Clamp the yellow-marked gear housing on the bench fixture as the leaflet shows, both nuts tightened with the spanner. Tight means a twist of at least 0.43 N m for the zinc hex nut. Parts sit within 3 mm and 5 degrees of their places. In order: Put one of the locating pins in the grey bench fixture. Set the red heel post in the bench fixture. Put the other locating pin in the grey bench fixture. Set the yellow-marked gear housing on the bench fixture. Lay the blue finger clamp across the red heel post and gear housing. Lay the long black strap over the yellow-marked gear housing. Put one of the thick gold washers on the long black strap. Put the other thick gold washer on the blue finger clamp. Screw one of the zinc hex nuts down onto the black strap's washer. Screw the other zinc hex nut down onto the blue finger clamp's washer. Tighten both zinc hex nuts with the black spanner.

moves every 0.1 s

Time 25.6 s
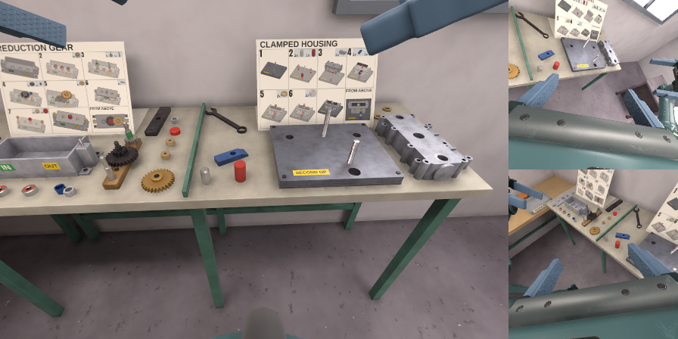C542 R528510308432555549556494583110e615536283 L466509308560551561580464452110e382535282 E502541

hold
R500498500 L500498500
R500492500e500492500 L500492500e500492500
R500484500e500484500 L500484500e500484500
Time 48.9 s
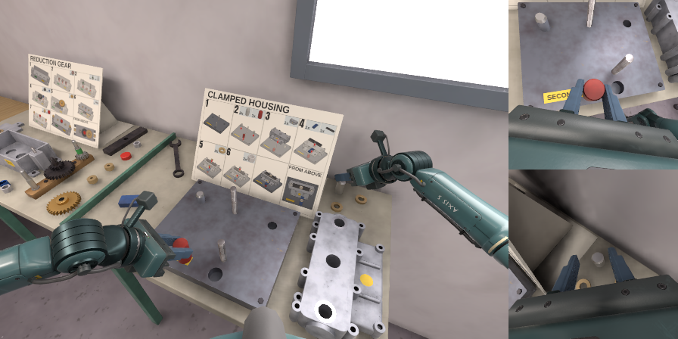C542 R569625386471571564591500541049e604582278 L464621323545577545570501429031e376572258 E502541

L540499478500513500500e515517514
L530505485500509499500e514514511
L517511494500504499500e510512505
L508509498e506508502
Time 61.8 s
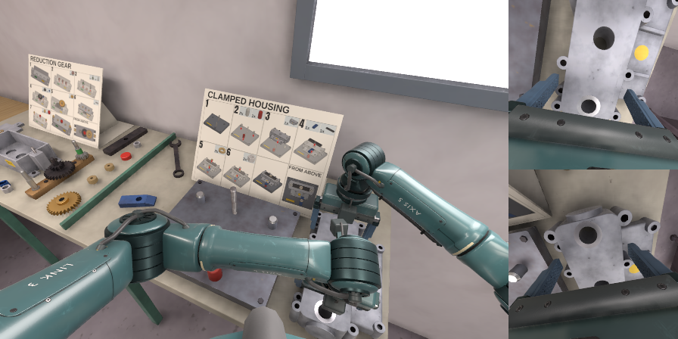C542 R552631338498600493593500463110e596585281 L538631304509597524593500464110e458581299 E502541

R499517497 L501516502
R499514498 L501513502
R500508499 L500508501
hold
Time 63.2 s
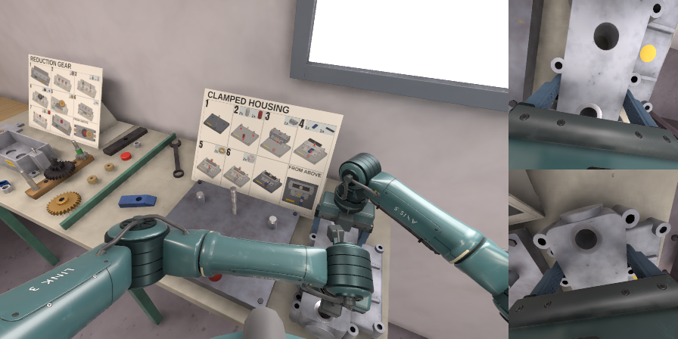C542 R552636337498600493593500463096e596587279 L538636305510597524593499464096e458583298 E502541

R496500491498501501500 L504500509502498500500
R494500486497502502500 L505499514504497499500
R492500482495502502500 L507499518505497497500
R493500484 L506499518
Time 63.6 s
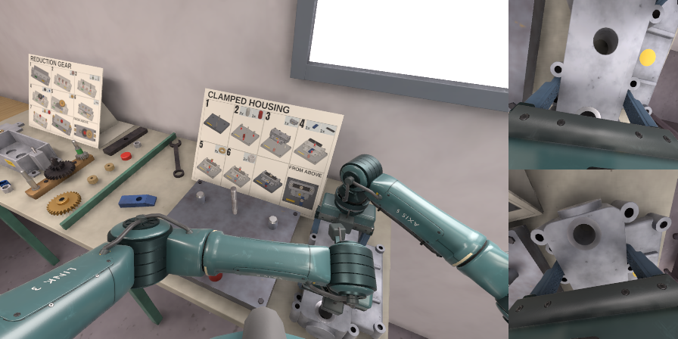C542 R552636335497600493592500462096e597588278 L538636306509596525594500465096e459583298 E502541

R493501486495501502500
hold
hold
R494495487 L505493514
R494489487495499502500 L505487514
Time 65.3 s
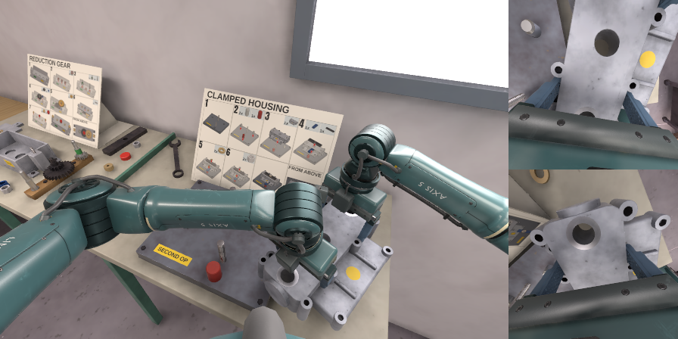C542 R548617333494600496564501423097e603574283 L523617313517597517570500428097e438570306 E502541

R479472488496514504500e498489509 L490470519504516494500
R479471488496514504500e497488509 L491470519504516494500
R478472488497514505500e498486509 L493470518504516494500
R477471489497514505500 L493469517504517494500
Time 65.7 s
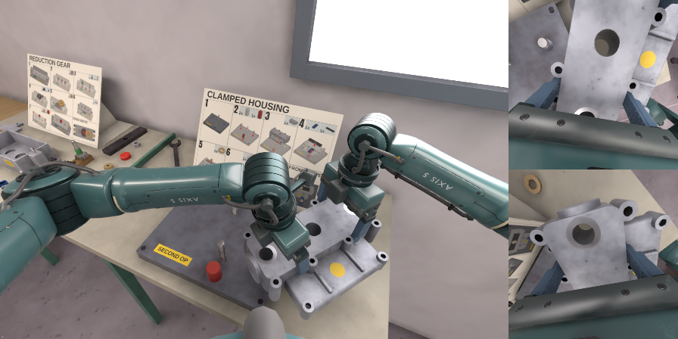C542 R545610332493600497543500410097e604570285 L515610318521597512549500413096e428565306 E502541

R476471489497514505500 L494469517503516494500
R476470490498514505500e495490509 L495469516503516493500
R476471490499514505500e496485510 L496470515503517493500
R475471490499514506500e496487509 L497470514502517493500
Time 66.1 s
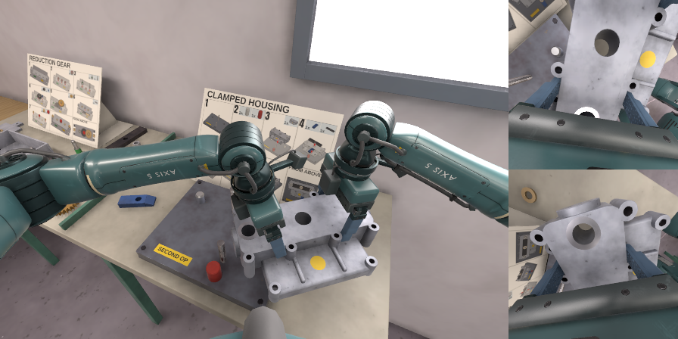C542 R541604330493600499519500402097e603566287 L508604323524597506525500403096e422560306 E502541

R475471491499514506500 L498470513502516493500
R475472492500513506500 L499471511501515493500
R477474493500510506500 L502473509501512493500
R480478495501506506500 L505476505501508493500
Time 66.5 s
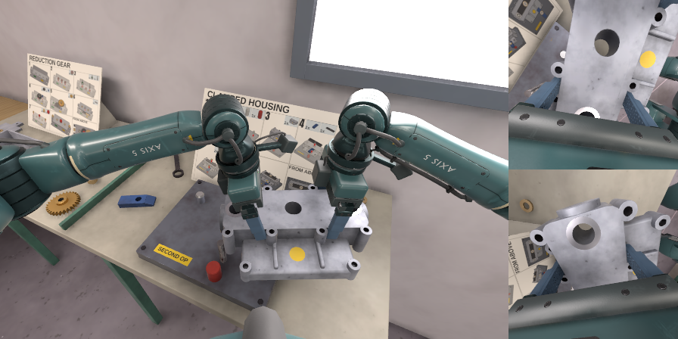C542 R536598328493600500496500400097e601564290 L502598329525597500503499400096e418556306 E502541

R484482496501502506500 L509481501501504493500
hold
hold
R487486497
B501502499
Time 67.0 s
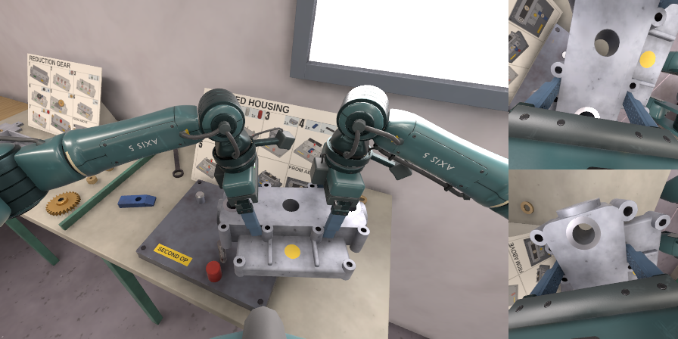C542 R535597327493600501492500400097e601564290 L502597329525597500499500400096e417556306 E502541

B502506496
B504510493
B505514490
B507518488
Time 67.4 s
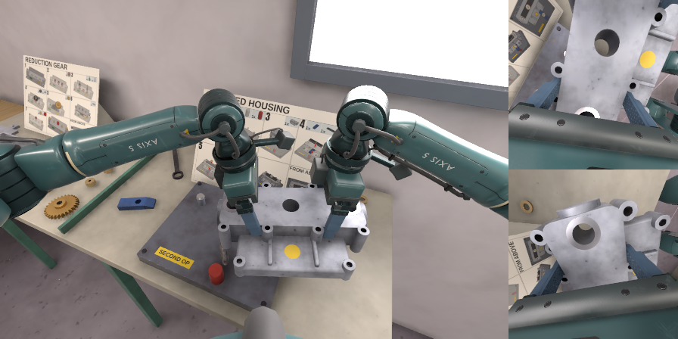C542 R535597327493600501492500400097e601564290 L501597329525597500499500400096e417556306 E502541

L512484498 B509522485
B510525483
B511528481
B512531479
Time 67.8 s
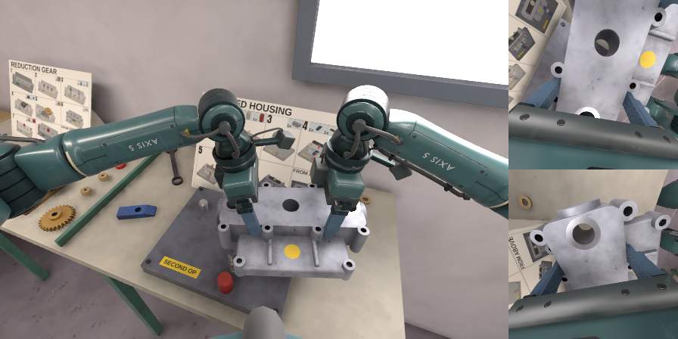C542 R535597327493600501492500400097e601564290 L501597329525597500499500400096e417556306 E502541

B514533477
B515535476
B515537475
B515538474
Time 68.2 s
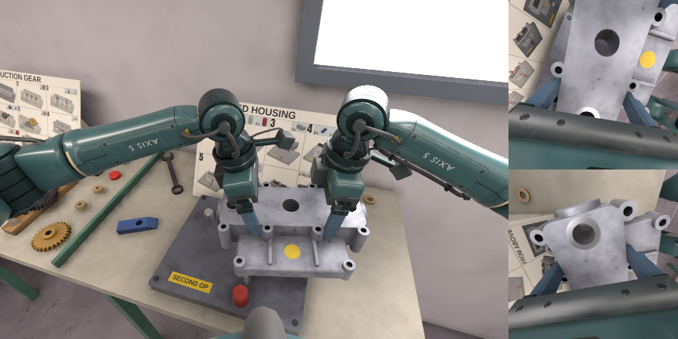C542 R535597327493600501492500400097e601564290 L501597329525597500499500400096e417556306 E502541

B516538473
B516538473
B516538474
B516539474
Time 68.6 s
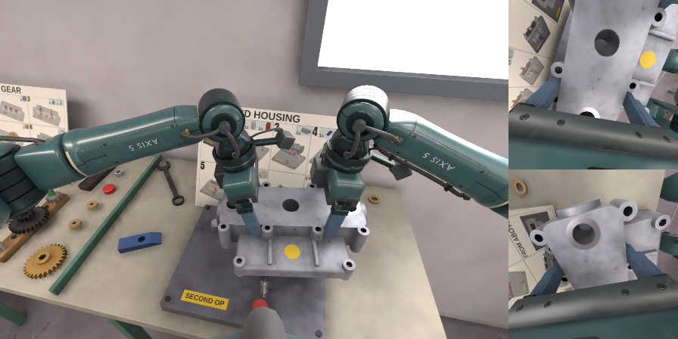C542 R535597327493600501492500400097e601564290 L501597329525597500499500400096e417556306 E502541

B515537475
B514535476
B514533477
B513531478
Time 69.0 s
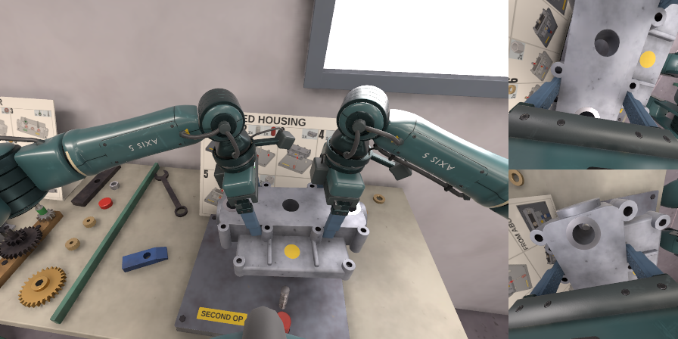C542 R535597327493600501492500400097e601564290 L501597329525597500499500400096e417556306 E502541

B512529480
B510526482
B509522485
B507519487
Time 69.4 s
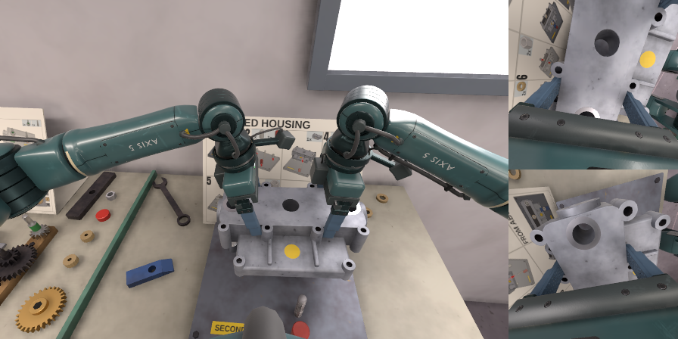C542 R535597327493600501492500400097e601564290 L502597329525597500499500400096e418556306 E502541

B506515490
B504511493
B502506496
hold
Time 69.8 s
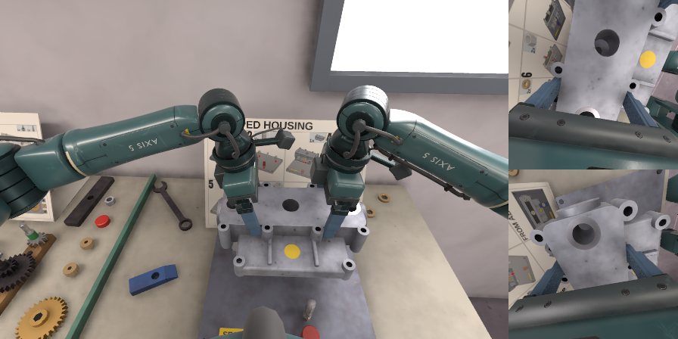C542 R535597327493600501492500400097e601564290 L502597329525597500499500400096e418556306 E502541

hold
hold
hold
hold
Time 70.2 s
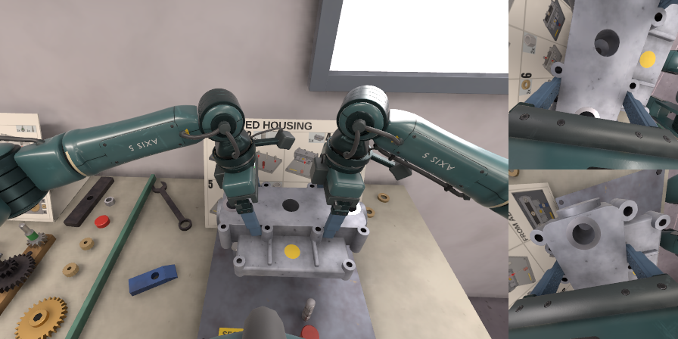C542 R535597327493600501492500400097e601564290 L501597329525597500499500400096e417556306 E502541

E499507
E496525
E493542
E492545
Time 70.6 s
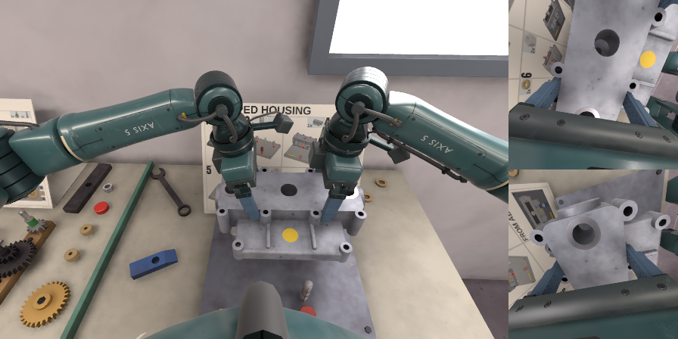C546 R534595329493600501493500400097e600562293 L500595330525597500501500400096e416554306 E501546

hold
hold
hold
hold
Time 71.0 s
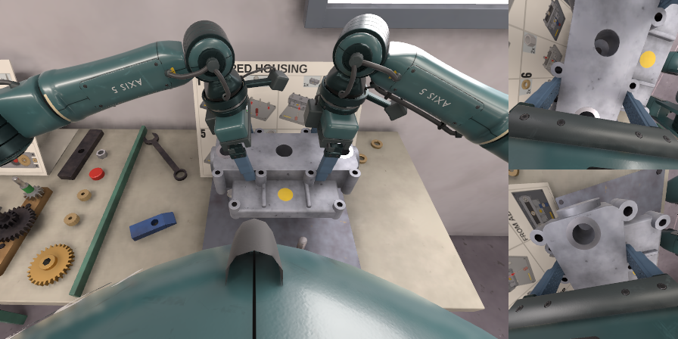C552 R532593331493600501495500400097e599560296 L498593332525597501503500400096e415552305 E500552

hold
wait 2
R484490498500498506500 L509489499
R481494500 L505493499
R482494499 L506492499
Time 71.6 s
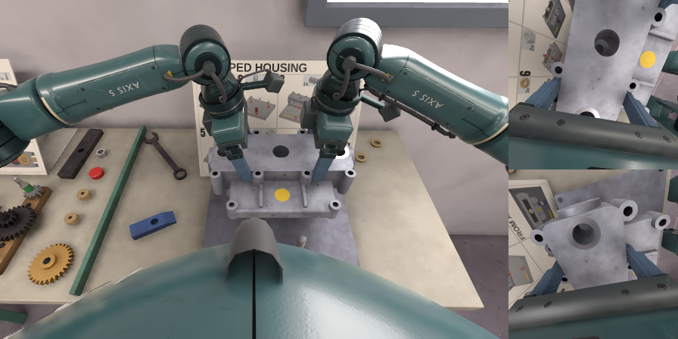C552 R530595331493600501496500400097e597560296 L496595332525597501503500400096e414553305 E500552

L510487498500501494500
hold
hold
R491491498 L515490498
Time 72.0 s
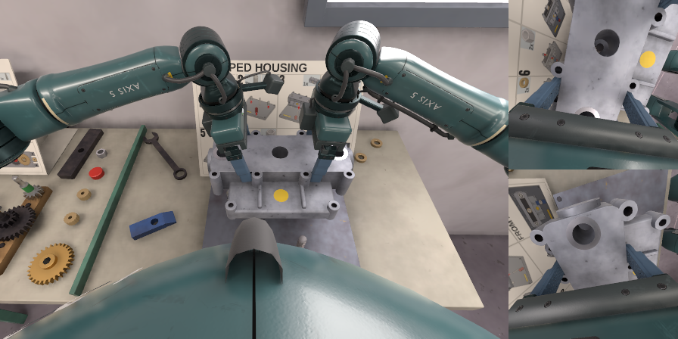C552 R530596331493600500496500400097e597561296 L496595332525597500503500400096e414553305 E500552

R493498499500499506500 L517497498
R492506498 L517505498
R490510498 L515509497
R488513498 L512511497
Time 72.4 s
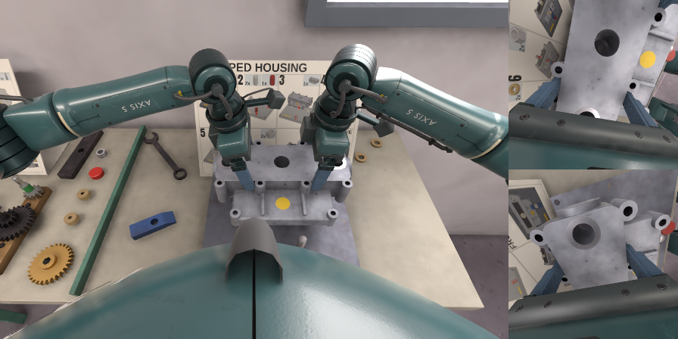C552 R531605331493600500496500400097e599564294 L498604332524597501503500400096e415556304 E500552

R487513498 L512511497
R488510498 L513509497
R488505498 L513503497
R488496499 L513495497
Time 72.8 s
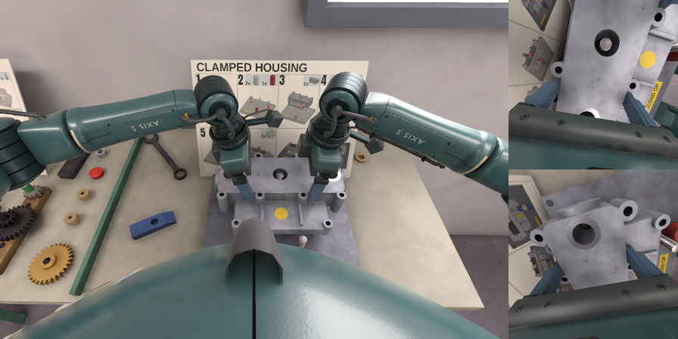C552 R531614331492600500496500400097e599568292 L498614332524597501503500400096e415561303 E500552

hold
hold
hold
R487488499 L512487499501502493500
R487492499501500506500 L512490499
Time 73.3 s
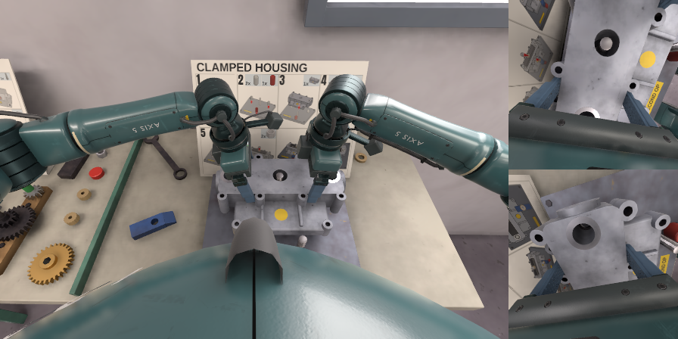C552 R532615331493600500496500400097e599569292 L498614332525597501503500400096e415562302 E500552

R487494499 L512492499501502494500
R487492499 L513491498
R488491499 L513490497
R487491499 L513490497
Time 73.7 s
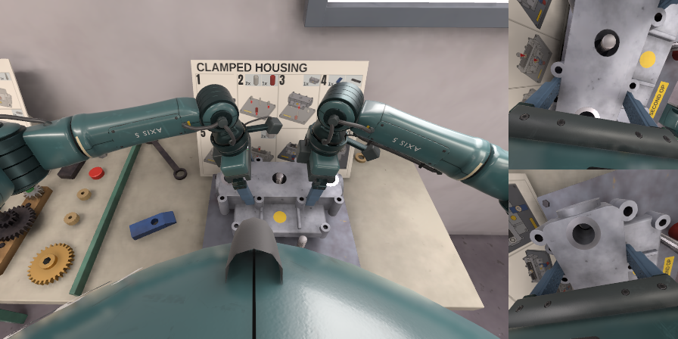C552 R531618331492600501495501400097e599570291 L498618333524597501502500400096e415563302 E500552

R487489500 L513488498
hold
R488485499
hold
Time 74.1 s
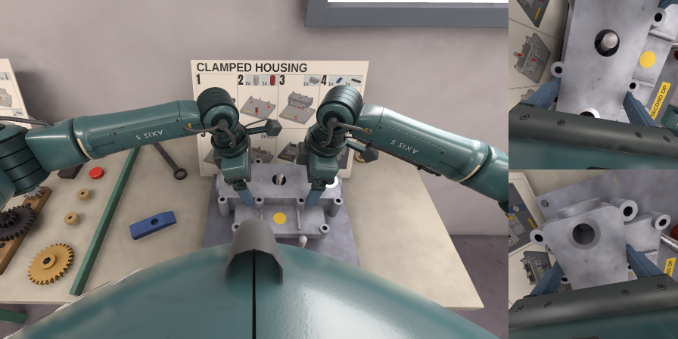C552 R531619331492600501495500400097e599570290 L498619333524597501502500400096e416563302 E500552

R487486499 L513485498
R487491500 L513489498
R487496499 L513495498
R488498499 L513497497
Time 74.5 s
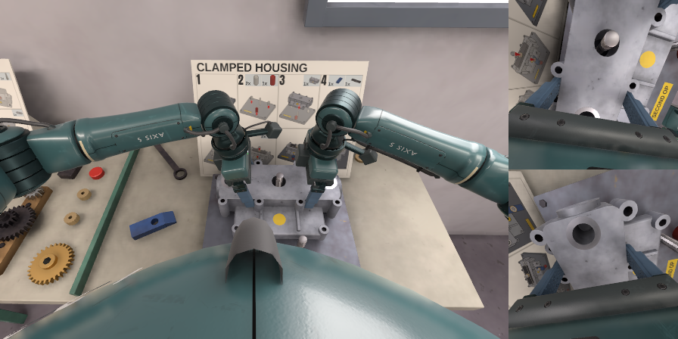C552 R531622331492600501495501400097e599571290 L498621333524597501502500400096e416564302 E500552

R488496499 L513495497
R487494500 L513493498
R487494500 L513494498
R487496500 L513496498
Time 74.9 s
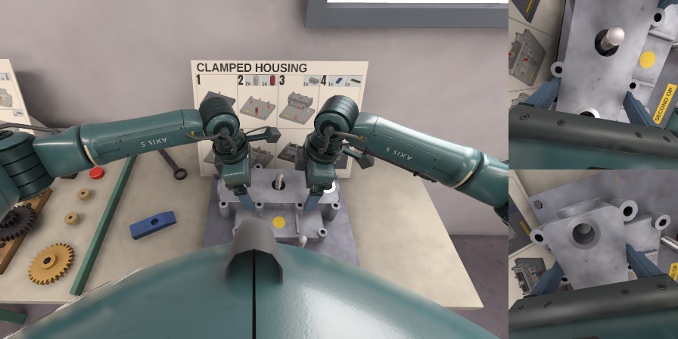C552 R532625332492600500495499400097e598572290 L498624333524597500502499400097e416566302 E500552

R488499499 L512499497
R492500499502498503500 L508500497501502496500
R498500499502497502500 L503500497501503498500
R503500499502497500500 L498500498501504499500
